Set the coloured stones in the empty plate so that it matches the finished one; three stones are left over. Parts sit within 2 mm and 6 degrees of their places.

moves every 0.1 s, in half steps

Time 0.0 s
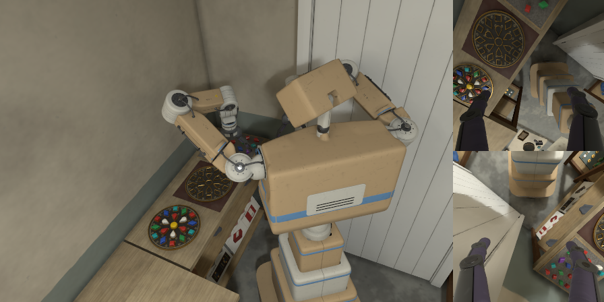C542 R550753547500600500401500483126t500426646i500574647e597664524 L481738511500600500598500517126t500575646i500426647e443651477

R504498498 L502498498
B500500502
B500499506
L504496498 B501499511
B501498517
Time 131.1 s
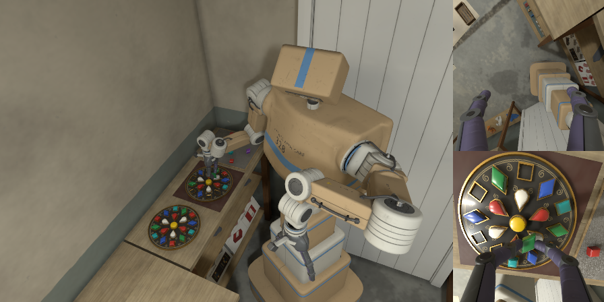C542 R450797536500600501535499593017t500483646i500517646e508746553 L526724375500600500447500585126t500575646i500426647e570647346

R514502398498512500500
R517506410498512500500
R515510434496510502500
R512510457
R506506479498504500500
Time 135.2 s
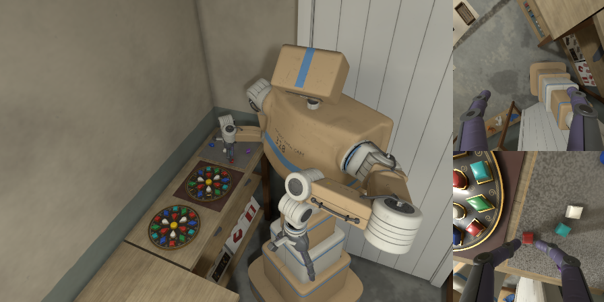C542 R473801573500600499522501597024t500479646i500520646e526747549 L526724375500600500447500585126t500575646i500426647e570647346

hold
hold
hold
R500510500
R500522500502502502500
R500522498
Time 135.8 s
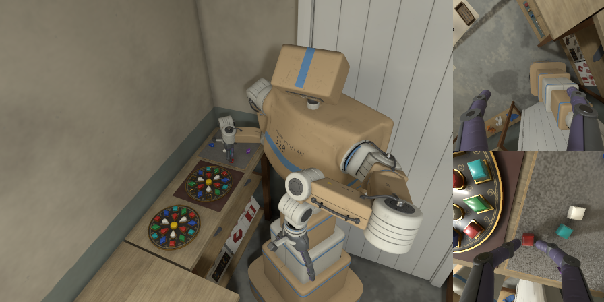C542 R472803573500600500523500597024t500479646i500520646e525748546 L526724375500600500447500585126t500575646i500426647e570647346

R502516500t500506500i500496500
R502508500
R500502502t500506500i500495500
Rt500502499i500498499
Rt500505498i500491497
R502500500t500509496i500485494
Rt500511495i500484493
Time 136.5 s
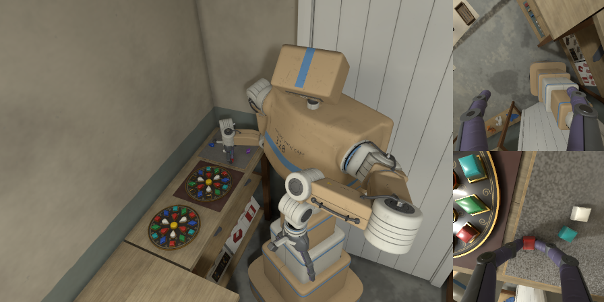C542 R472806573500600500523500597016t500484646i500517646e524749543 L526724375500600500447500585126t500575646i500426647e570647346

R502496500t500511496i500484494
R502486502t500511496
R500472502
R494462499500502500500
R483458494498504500500
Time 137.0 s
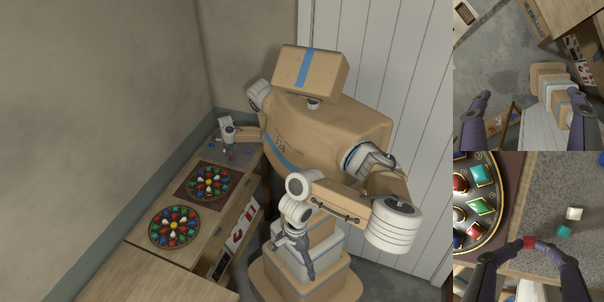C542 R471800573500600501524499597016t500485646i500517646e526747548 L526724375500600500447500585126t500575646i500426647e570647346

R462468486498508500500
R439480478500510500500
R416490466500512500500
R406496461498512500500
R401496456498512500500
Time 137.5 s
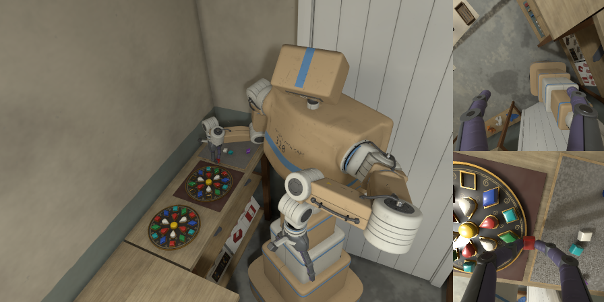C542 R452797565501600500533500594016t500485646i500517646e513746553 L526724375500600500447500585126t500575646i500426647e570647346

R403496454498510502500
R405496451500510502500
R406496449500512502500
R417500452500512502500
R431508455498510502500
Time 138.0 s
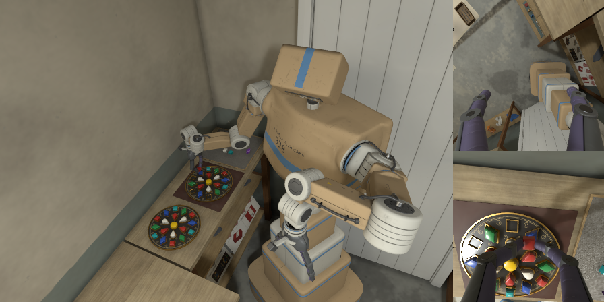C542 R427797552501600500543500590016t500485646i500517646e489743544 L526724375500600500447500585126t500575646i500426647e570647346

R450510465498508502500
R467510475500506502500
R485504489500504502500
R498500496
hold
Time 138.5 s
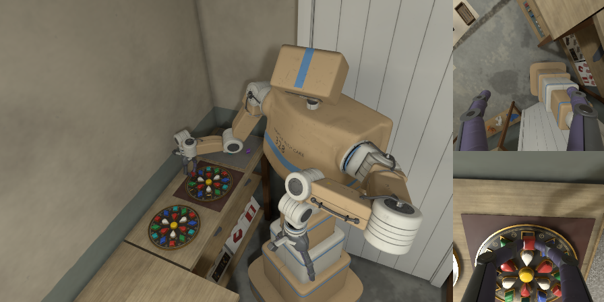C542 R421800547500600499546500589016t500485646i500517646e481741536 L526724375500600500447500585126t500575646i500426647e570647346

hold
R502508498
R500518496
R500520496
R502516498t500508497i500488496
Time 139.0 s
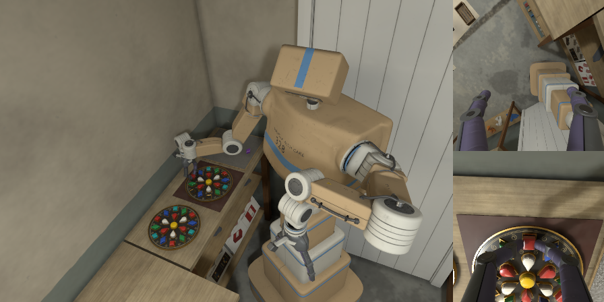C542 R421804547500600499546501589016t500485646i500517646e481741533 L526724375500600500447500585126t500575646i500426647e570647346

R504508500t500503499i500496499
R502502500t500499500i500501500
Rt500497500i500503500
Rt500496500i500503500
hold
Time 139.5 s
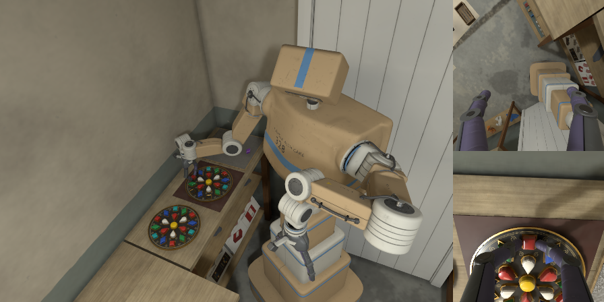C542 R421805547500600499546501589023t500481646i500520646e481741532 L526724375500600500447500585126t500575646i500426647e570647346

Rt500497500i500501500
R504496502
R504484502
R502472502
R507462505500502500500
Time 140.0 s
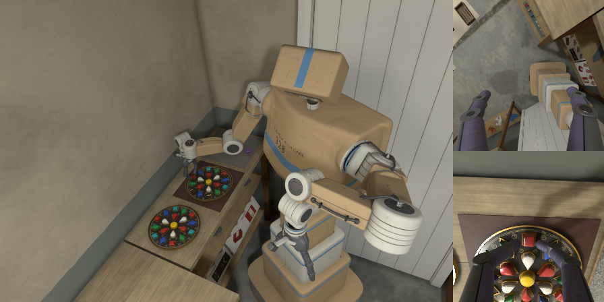C542 R421802547500600500546501589025t500479646i500521647e481741534 L526724375500600500447500585126t500575646i500426647e570647346

R515456513500504500500i500501500
R533466527500504500500
R553482543500506500500
R570494557498506498500
R579496564498506498500
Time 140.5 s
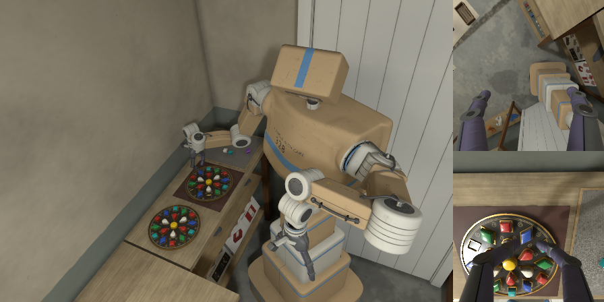C542 R433796557500600499551501586026t500479646i500521647e490743547 L526724375500600500447500585126t500575646i500426647e570647346

R581498568500506500500
R584498572502508500500
R583498570500508498500
R583498570500506498500e562506512
R583502570500506498500e558508498
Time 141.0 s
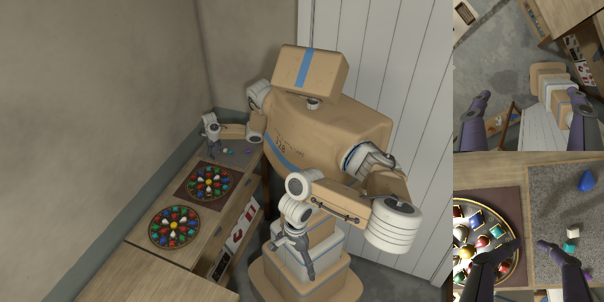C542 R454796576499600499556501583026t500479646i500521647e508745554 L526724375500600500447500585126t500575646i500426647e570647346

R581506568502506500500
R577512563502508500500
R564514554502508498500
R548516539
R531512527500504500500
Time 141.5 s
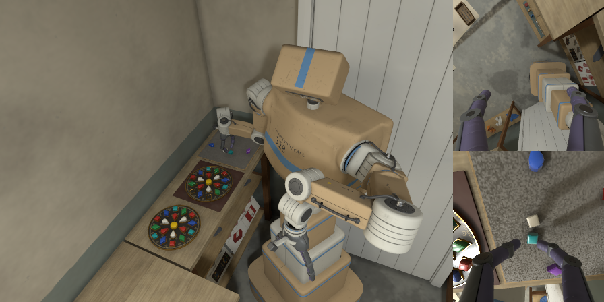C542 R470800590500600499560501580026t500479646i500521647e516747552 L526724375500600500447500585126t500575646i500426647e570647346

R515506513500502500500
hold
hold
R502498500
R502500500
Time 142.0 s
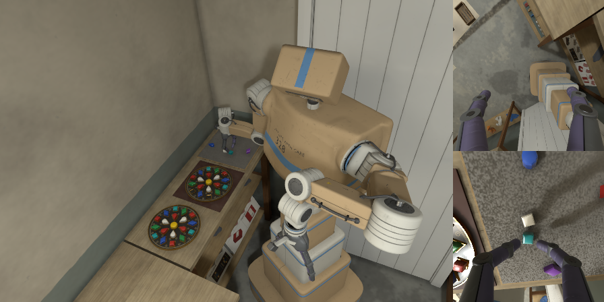C542 R471800591500600499561501579026t500479646i500521647e516747551 L526724375500600500447500585126t500575646i500426647e570647346

R502510500502500500500
R502522500
R502522498
R502518500t500505500i500495500
R502510500
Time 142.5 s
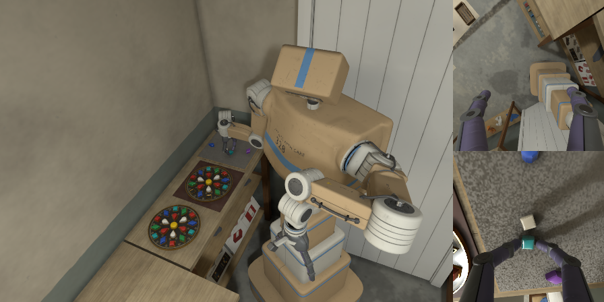C542 R471805591500600500561500579022t500481646i500520647e513748547 L526724375500600500447500585126t500575646i500426647e570647346

Rt500505500i500495500
Rt500505500i500495500
Rt500504499i500494498
Rt500507497i500488496
Rt500510495i500483493
hold
